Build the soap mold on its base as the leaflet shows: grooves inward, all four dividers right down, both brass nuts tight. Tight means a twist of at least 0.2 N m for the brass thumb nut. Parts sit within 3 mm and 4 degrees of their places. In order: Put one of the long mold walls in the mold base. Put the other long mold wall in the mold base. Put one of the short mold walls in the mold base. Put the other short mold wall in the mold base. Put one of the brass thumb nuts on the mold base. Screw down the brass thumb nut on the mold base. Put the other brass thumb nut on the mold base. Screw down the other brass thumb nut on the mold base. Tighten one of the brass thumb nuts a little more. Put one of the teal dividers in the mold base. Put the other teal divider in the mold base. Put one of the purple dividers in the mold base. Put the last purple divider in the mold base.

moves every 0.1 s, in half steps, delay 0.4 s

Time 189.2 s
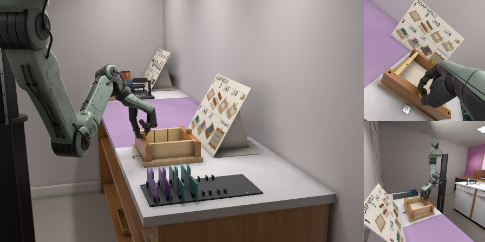C513 R462610682500600500597500525004t506539649i533569650m508555599r486549588e414592596

Rt505498500i496502500
Rt503496500i498504500
Rt501494500i499506500
Rt498496500i502504500
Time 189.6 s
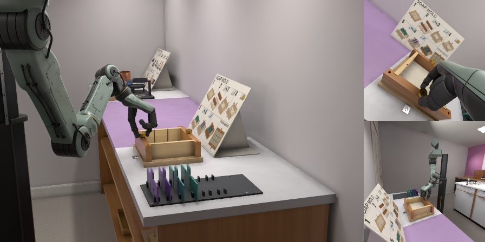C513 R462610682500600500597500525011t515534649i524574650m508555599r486549588e414592596

Rt491499500i509501500
Rt485505500i515495500
Rt484509500i516491500
Rt490510500i510491500
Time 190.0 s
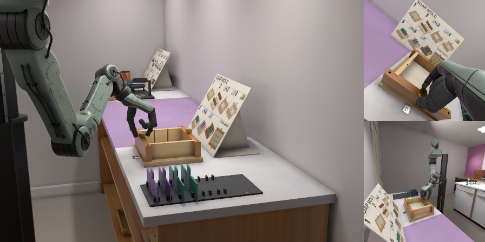C513 R461610682500600500597500525018t519530649i521580650m508555599r486549588e414592596

Rt498509500i501492499
Rt506510499i495491498
Rt508509499i493491498
Rt508505500i496495499
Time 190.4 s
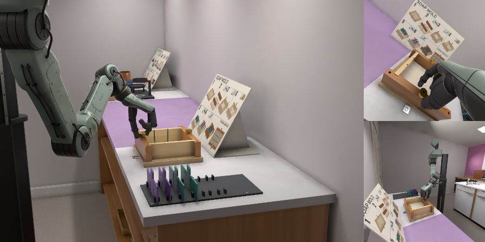C513 R461610682500600500597500525011t502534650i539574651m508555599r486549588e414592596

Rt508503500i497497499
Rt509503500i496497498
Rt510503499i494498498
Rt511503499i493498498
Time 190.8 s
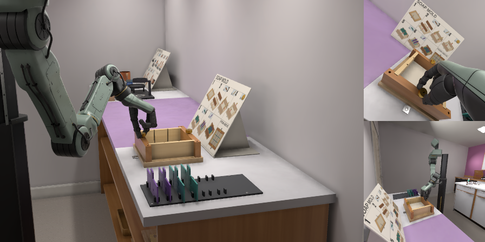C513 R461610682500600500597500525000t503542649i536567650m508555599r486549588e414592596

Rt512504498i493497498
Rt511505498i493496498
Rt511506498i494494498
hold
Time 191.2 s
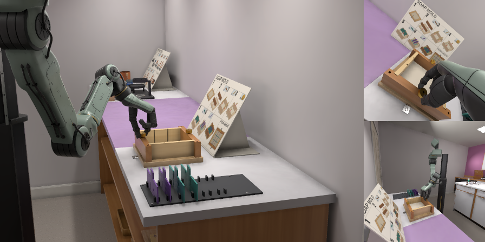C513 R461610682500600500597500525004t507539649i533570650m508555599r486549588e414592596

Rt504497500i498503500
Rt501495500i499506500
Rt499494500i500506500
Rt494497500i506503500
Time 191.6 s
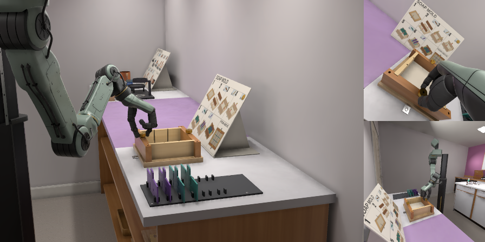C513 R462610682500600500597500525011t517534649i523575650m508555599r486549588e414592596

Rt487502500i512497500
Rt484508500i516492500
Rt486509500i512491500
Rt495509500i505492500
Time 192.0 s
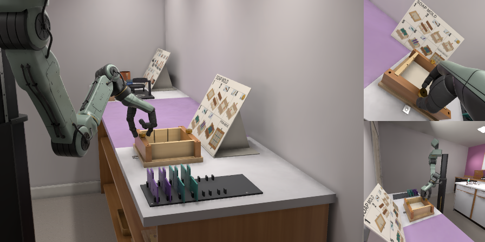C513 R461610682500600500597500525019t518529649i522580650m508555599r486549588e414592596

Rt503510500i497491499
Rt508510500i494490498
Rt509506500i495493498
Rt508504500i497496499
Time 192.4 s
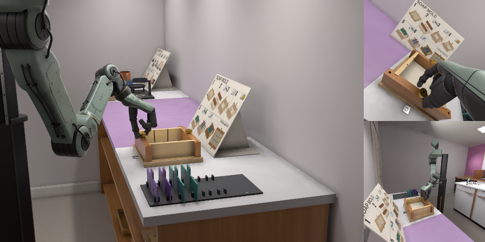C513 R461610682500600500597500525011t501535649i538574651m508555599r486549588e414592596

Rt508503499i496497498
Rt509503499i495498498
Rt510503499i493498498
Rt512503499i493497498
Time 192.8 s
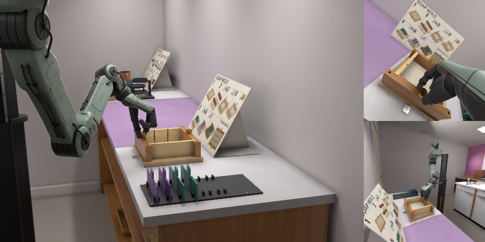C513 R461610682500600500597500525000t504541650i536567650m508555599r486549588e414592596

Rt512504498i493496498
Rt512506498i494495498
Rt510507498i495494498
Rt505498500i496503500
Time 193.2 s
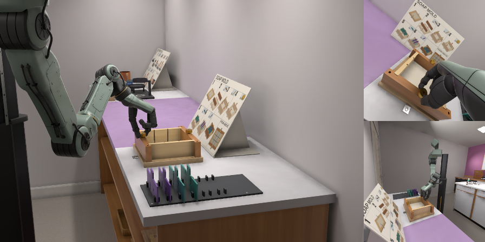C513 R462610682500600500597500525005t507538649i532570650m508555599r486549588e414592596

Rt503495500i498505500
Rt502494500i499506500
Rt497496500i503504500
Rt490500500i510500500
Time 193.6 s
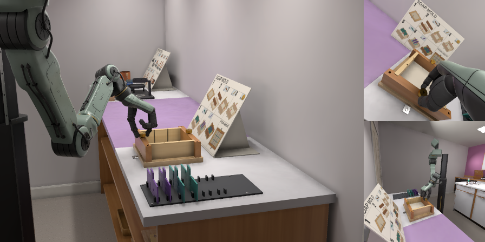C513 R462610682500600500597500525011t517534649i522574650m508555599r486549588e414592596

Rt484506500i515494500
Rt484510500i515491500
Rt491510500i508491500
Rt500510500i500492499
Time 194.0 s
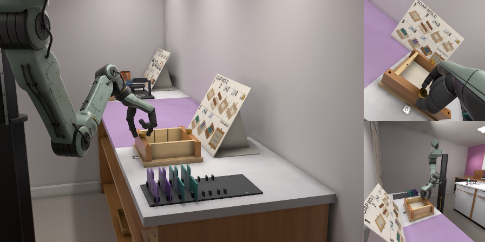C513 R461610682500600500597500525020t517529649i523581650m508555599r486549588e414592596

Rt507510500i495491498
Rt508509500i494491498
Rt508504500i496495499
Rt508503499i496496498
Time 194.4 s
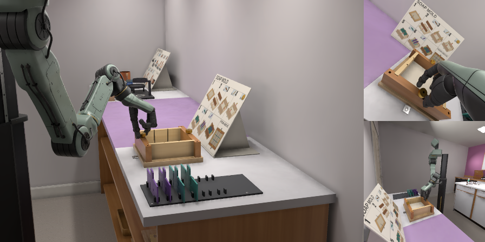C513 R461610682500600500597500525006t500538649i540571651m508555599r486549588e414592596

Rt509502499i495497498
Rt511502499i494498498
Rt512503499i493498498
Rt513503499i493497498
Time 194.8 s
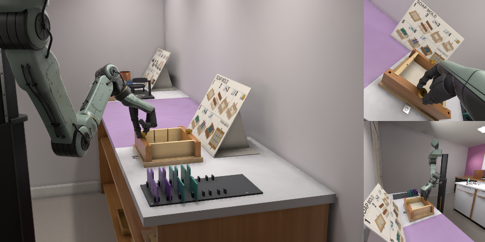C513 R461610682500600500597500525000t503542649i535567650m508555599r486549588e414592596

Rt513504499i493496498
Rt512505499i494495498
Rt511507499
Rt507504499i498496499
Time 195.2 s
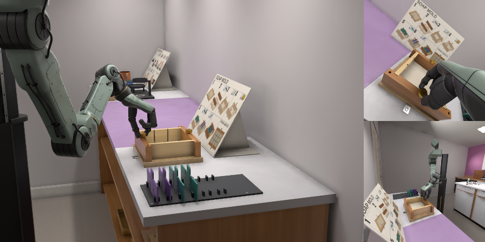C513 R461610682500600500597500525007t508538648i529572650m508555599r486549588e414592596

Rt505498500i499502500
Rt502494500i500506500
Ri500505500
hold
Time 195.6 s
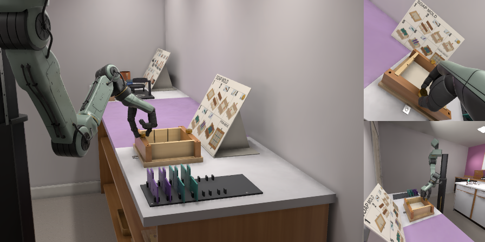C513 R462610682500600500597500526012t516534649i522575650m508555599r486549588e414592596

hold
hold
hold
Rt500501500i499501500m500499495r500500497
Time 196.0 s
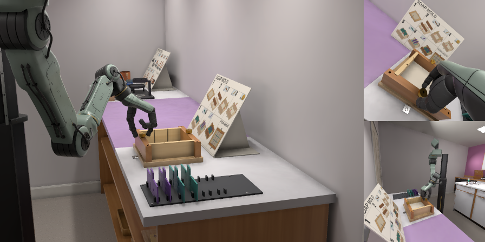C513 R461610682500600500597500525019t519529649i521580650m508555599r486549588e414592596

Ri498502500m500498492r500499492
Ri499502500m500499496
Rt500499500i499503500m500499496
Rt500492501i500510501m500500506
Rt500479502i502520502m498512534r500500499
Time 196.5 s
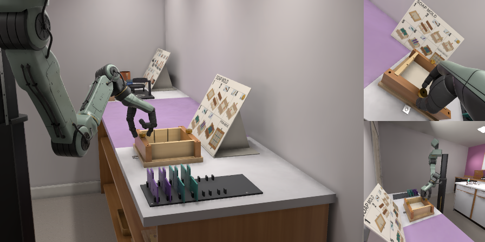C513 R461610682500600500597500525020t519529649i521581650m508554596r486549587e414592596

Rt500466500i506527502m499546554
Rt501467497i507525499m497567545
Ri507518497m502557520
Ri505513497m503526504
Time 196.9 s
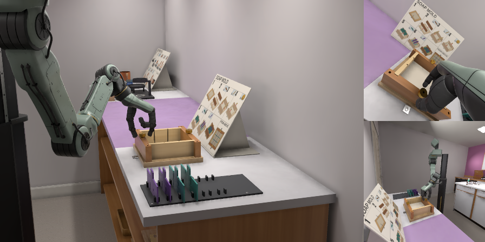C513 R461610682500600500597500525027t519524650i520589651m508553597r486548581e414592596

Rt500497499m503510500
Rm501504500
Ri501504499
R500500500500498500500t500507501i501498500m500498500
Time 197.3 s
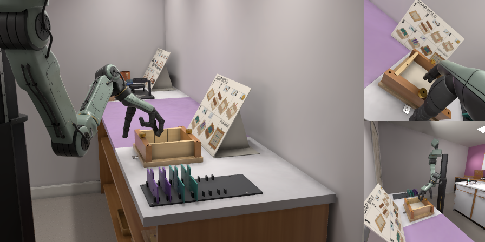C513 R461610682500600500597500525106t520490648i527614652m506616650r486548580e414592596

R500500500500490500500t500511501i501494500m500494500
R500500500500480500500t500513501i500491500m500490500
R500498498500466500500t500511500i500491500m500489500
R500498498500456500500t500511500i500490500m500489500
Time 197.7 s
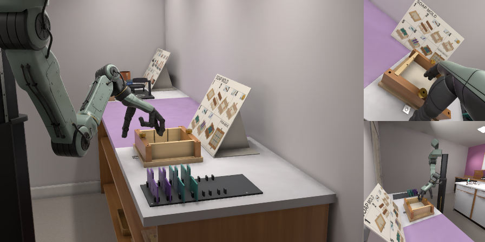C513 R461610682500600500597500525115t520488647i530624650m508625650r486548580e414592596

R500500498500450500500t499510500i500490500m500490500
R500500498500448500500t500511500i500489500m500490500
R500500498502448500500t500511500i500490500m500489500
R500500498502448502500t500511500i500489500m500489500
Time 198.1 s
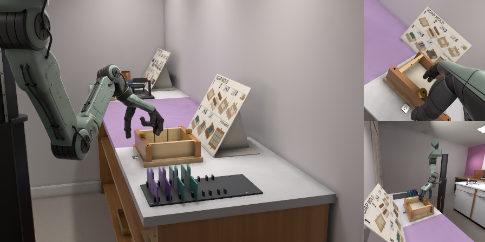C513 R461610682500600500590500544090t520503649i531613650m508613650r486548580e414594593

R500500498500448502500t500509500i500489500m500489500
R500500498500450500500t500508500i500489500m500489500
R500500500500456500500t500508500i500489500m500489500
R500500500500464502500t500502500i500499500m500495500
